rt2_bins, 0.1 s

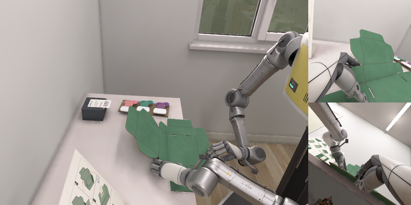R 429 44 808, 90 13 -42, 41 6 91, 0, tips 17 43 133, 25 57 135, 8 58 136, -12 55 130. L 624 119 829, -2 -76 -64, -99 10 -10, 104, tips 9 10 133, 25 -111 135, 6 -112 135, -11 -112 131. Base. Camera 721 858 1598, -2 -85 -53, -100 -1 6

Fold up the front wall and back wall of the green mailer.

0 128 128 128 128 128 128 255 128 128 128 128 128 128 128 128 128 128 128 128 127 126 127 128 124 125 22 128 125 128 128 130 128 128 131 128 128 131 128 128 128 128
